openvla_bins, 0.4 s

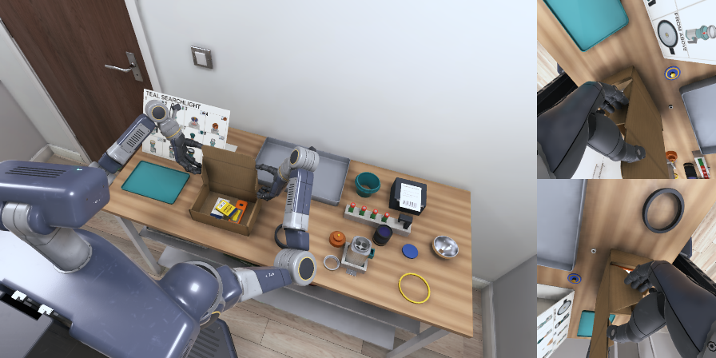R -25 0 1147, -77 -17 61, 20 85 48, 74, tips 17 2 124, 21 91 126, 4 91 125, -12 92 122, -27 91 108. L -231 -72 1200, 88 43 21, 45 -62 -64, 75, tips 15 -2 125, 21 -92 125, 4 -92 125, -12 -92 122, -27 -89 109. Base. Camera 1123, 1 -60 -80

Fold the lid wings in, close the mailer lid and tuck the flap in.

116 145 119 172 146 118 196 126 128 129 128 128 128 128 128 128 128 128 128 128 128 128 121 147 118 174 142 115 195 128 128 127 128 128 128 128 127 128 128 128 128 128 128 128 128 128 128
